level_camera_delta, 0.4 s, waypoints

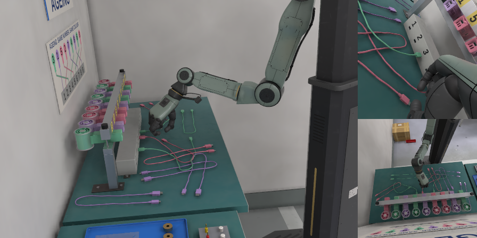R -120 677 1510, -16 97 20, -78 0 -62, 11, tips 22 35 129, 23 77 130, 8 52 89, -13 49 80. Base. Camera 713, -3 38 93, 100 7 0

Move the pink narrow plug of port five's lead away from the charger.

R503534500500499499501t500500500i500500500m500500500r500500500 B500500500
